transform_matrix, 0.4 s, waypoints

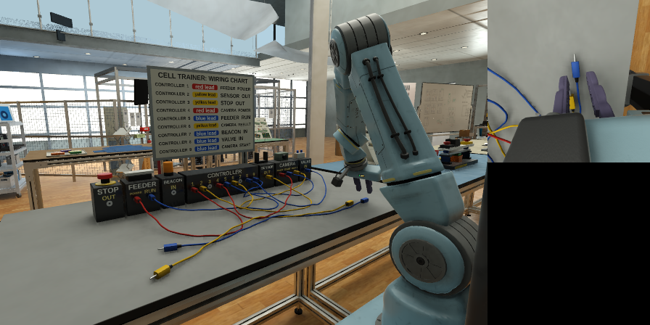R 405 -315 52, 6 -45 -89, -99 -12 -1, 25. Base. Camera -112 507 293, 81 -56 -17, -57 -82 -1
matrix: 0.106 -0.992 0.063 0.405 -0.885 -0.124 -0.449 -0.315 0.454 -0.008 -0.891 0.052; gripper: 0.025
base: 0.000 0.000 0.000

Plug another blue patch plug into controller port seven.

matrix: 0.042 -0.999 0.030 0.408 -0.890 -0.051 -0.452 -0.321 0.453 -0.007 -0.891 0.019
